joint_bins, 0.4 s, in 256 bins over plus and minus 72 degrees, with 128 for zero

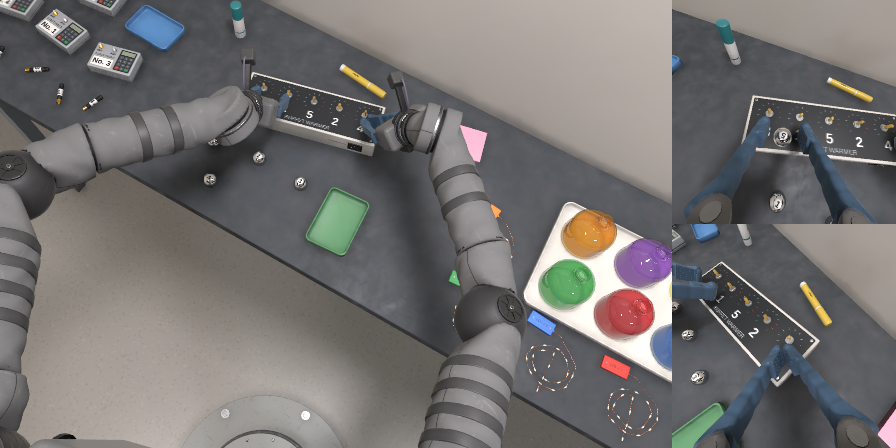R joints 70 15 -72 44 -108 58 -47, 789 -59 67, 40 49 -78, 77 -63 0, 0. L joints 82 26 -102 72 -146 56 49, 782 154 81, 66 -3 -75, -5 -100 -1, 45. Camera 163 -102 1091, 36 5 -93, 25 -97 4

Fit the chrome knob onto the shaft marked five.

128 128 128 128 128 128 128 0 126 134 130 124 161 108 85 92
